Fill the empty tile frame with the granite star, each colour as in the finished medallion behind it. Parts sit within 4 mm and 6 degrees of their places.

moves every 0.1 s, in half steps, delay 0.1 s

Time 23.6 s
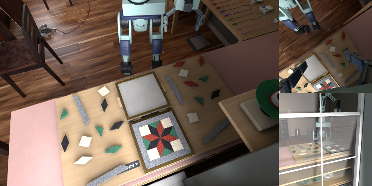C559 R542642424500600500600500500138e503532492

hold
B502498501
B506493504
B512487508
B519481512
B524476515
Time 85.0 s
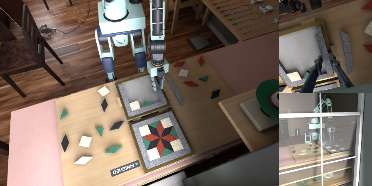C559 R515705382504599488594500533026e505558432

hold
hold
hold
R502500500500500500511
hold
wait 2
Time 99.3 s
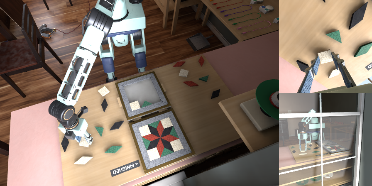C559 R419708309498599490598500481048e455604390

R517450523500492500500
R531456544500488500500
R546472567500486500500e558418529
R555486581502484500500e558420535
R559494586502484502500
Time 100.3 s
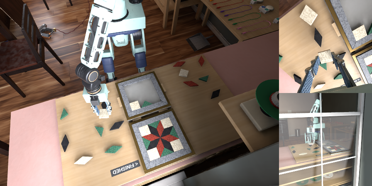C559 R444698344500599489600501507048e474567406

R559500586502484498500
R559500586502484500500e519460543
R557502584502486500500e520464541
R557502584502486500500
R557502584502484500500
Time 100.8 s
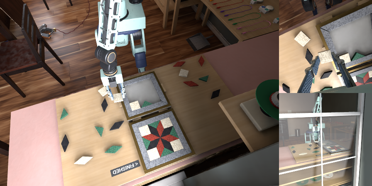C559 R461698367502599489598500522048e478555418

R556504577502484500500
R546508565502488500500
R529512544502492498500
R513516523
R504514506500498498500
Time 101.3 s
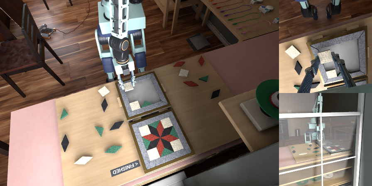C559 R472700384503599490594500533048e479549426

hold
R500500500
hold
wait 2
R500502500
hold
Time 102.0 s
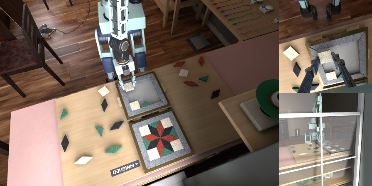C559 R473701384504599490594500533048e477549424

R498506500
R500508500
R500510500
R500510500
R498508500
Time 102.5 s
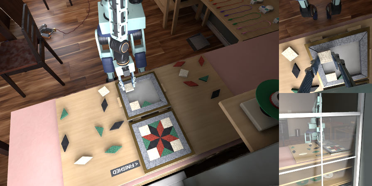C559 R473703384504599490594500533048e476550422

R496504502
R496502504
R496500502
hold
hold
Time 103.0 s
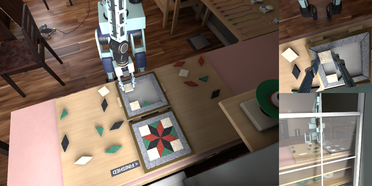C559 R472704385504599490594499533048e474551421

hold
R498500500500500500511
hold
hold
hold
hold
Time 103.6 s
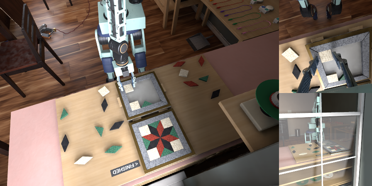C559 R471704385504599490594499533059e474551421

R494488500500498500500
R484478499502494502500
R464480498504488502500
R442488495504482502500
R420494493506478502500e465502490
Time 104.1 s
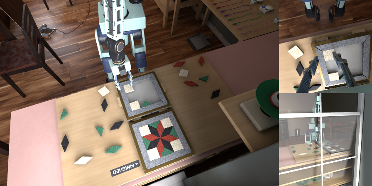C559 R466700384504600492592500540059e474549423

R410498493506476504500e463508484
R406500490506474504500e461510480
R408504493506474504500
R422512493506478504500
R440518494504482504500
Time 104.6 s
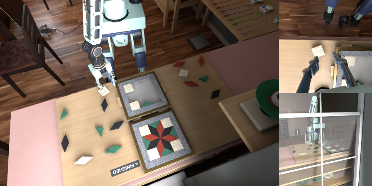C559 R441701383502600498580499560059e463551419

R466518496502490504500
R490516499
R500510500500498502500
R500504500
hold
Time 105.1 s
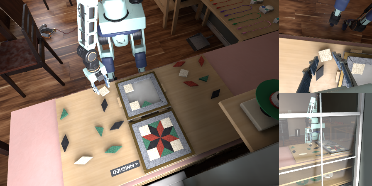C559 R435705382500600500575500566059e458555414

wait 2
R500504500
R498510500
R498518500
R500522500
R500516500
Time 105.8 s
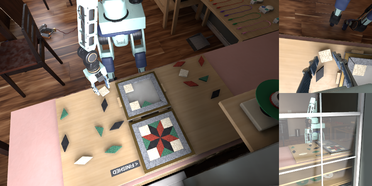C559 R435707382500600500575500566059e457557413

R500508500
R500504500
hold
hold
hold
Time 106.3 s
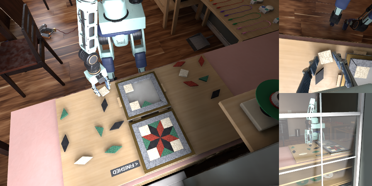C559 R435709382500600500575500566059e456558411

R500500500500500500481
hold
hold
hold
hold
hold
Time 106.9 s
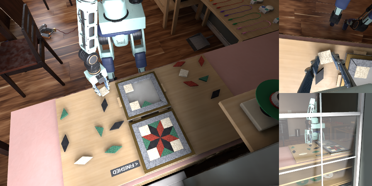C559 R435709382500600500575500566048e456558411

R500490500
R500476500
R512462503500504500500
R528452506500508500500
R552458509500512500500
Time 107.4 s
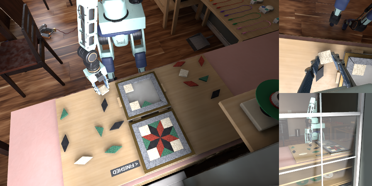C559 R436705382500600500576500565048e458555414

R577474515500514500500
R593488518502514500500
R597496518502514500500e571496524
R597500518500514498500e569498524
R599500518500516498500e564498528
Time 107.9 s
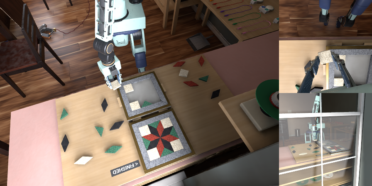C559 R456698386499600500584500555048e474549423

R595500518500516500500
R597500516500514500500
R597500518500514498500
R597500518500514498500
R589504515500514498500
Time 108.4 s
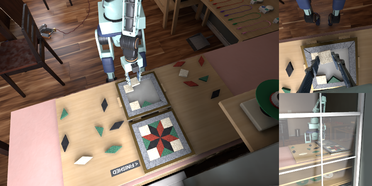C559 R484698390499600500591501542048e492550432

R573508512500512498500
R552512509500508498500
R524514503e522514501
R506512500500502500500e512510495
R502506500e502504496
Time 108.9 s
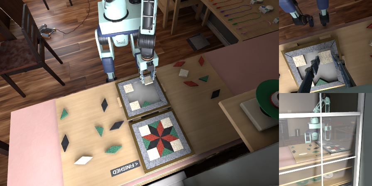C559 R500701393500600500594500534048e503553437

Re498502498
hold
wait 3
R498502500
R498506502500498500500
R500510502
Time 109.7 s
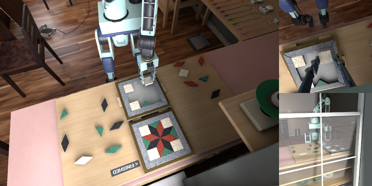C559 R501702393500600500594500533048e503554436

R500510500
R500510500
R500508502
R502502504
R504500504
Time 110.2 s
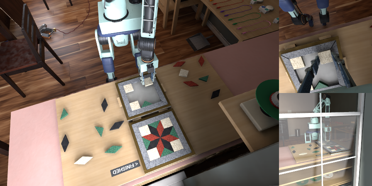C559 R501704394500600500594500534048e503555434

hold
hold
hold
R500500500500500500511
hold
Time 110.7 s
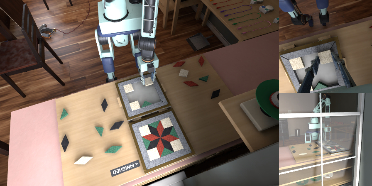C559 R501704394500600500594500534048e504555434

hold
hold
R504494500500498500500
R508482502500496500500
R520478507500490500500
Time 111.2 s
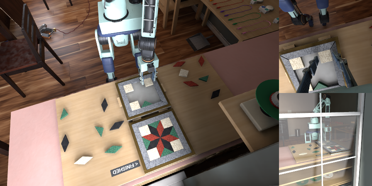C559 R501704394500600500594500535059e504555435

R539482514500482500500
R557490517500474500500
R571494522500470500500
R577498525500468500500e534508534
R579500525500466500500
